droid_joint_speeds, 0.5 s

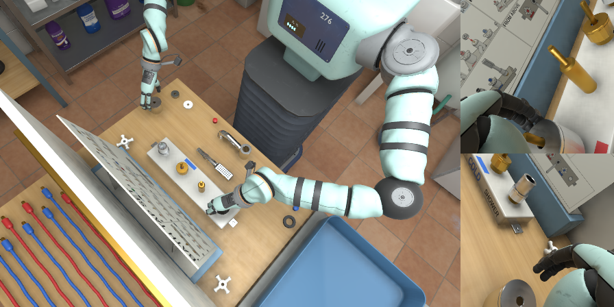R joints 28 74 -54 112 53 -41 46, 425 -290 64, 0 0 -100, 91 41 0, 68, tips 13 -1 104, 20 79 105, 5 79 105. L joints 63 53 -81 98 53 -50 66, 515 155 75, 1 4 -100, -89 45 0, 41, tips 13 -11 105, 21 -64 106, 5 -64 105. Torso joints 298. Base. Camera 653 234 881, -32 -22 -92, -71 70 9

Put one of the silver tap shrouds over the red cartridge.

[0.00, 0.00, 0.00, 0.00, 0.00, 0.00, 0.00, 0.15, 0.000, 0.000, 0.000, 0.000, 0.000, 0.000, 0.000, 0.000, 0.000, -0.02, -0.02, 0.00, -0.03, -0.03, 0.02, -0.01, 0.67, 0.000, 0.000, 0.000, 0.000, 0.000, 0.000, 0.000, 0.000, 0.000, 0.000, 0.000, 0.000, 0.000]
